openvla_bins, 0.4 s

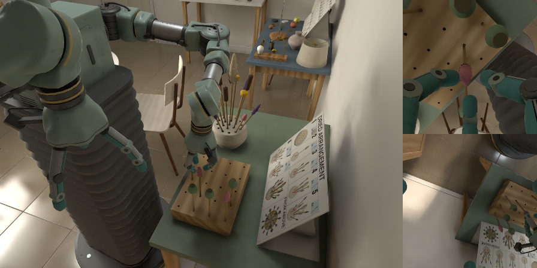R -191 61 492, 3 75 66, 45 -60 66, 142, tips 0 -82 147, 71 41 147, -71 41 147. L -9 99 862, -6 75 66, -64 48 -60, 28, tips 0 21 147, 19 -11 147, -19 -11 147. Base. Camera 862, -4 -75 -66

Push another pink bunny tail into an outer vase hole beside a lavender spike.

128 128 128 128 128 128 255 128 128 128 128 128 128 128 128 128 129 135 135 128 128 128 42 128 128 129 129 128 129 127 128 129 128 128 128
